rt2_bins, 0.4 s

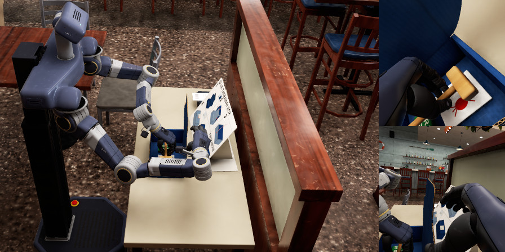R 542 -171 267, -35 72 -60, 40 69 60, 76, tips 15 1 124, 21 92 125, 4 92 126, -12 93 121, -27 93 108. L 452 -44 70, 0 0 -100, -99 15 0, 7, tips 15 -34 125, 21 -57 126, 4 -55 125, -12 -52 122, -28 -53 109. Base. Camera 433 -1498 1362, 6 79 -61, 100 -3 7

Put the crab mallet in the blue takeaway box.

0 128 128 128 128 128 128 53 128 128 128 128 128 128 128 128 128 128 128 128 128 128 128 129 129 105 129 127 125 255 129 137 131 128 123 130 128 124 130 128 128 128 128 128 128 128 128 128
